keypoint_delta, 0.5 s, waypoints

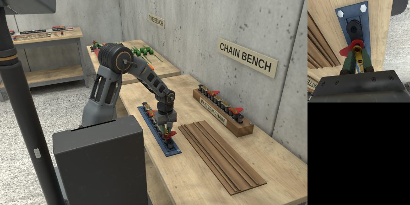R 33 689 989, 0 100 0, -95 0 -32, 21. Base. Camera 770, -2 47 88, 100 4 0

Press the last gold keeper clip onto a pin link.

R501518500489499496510499503
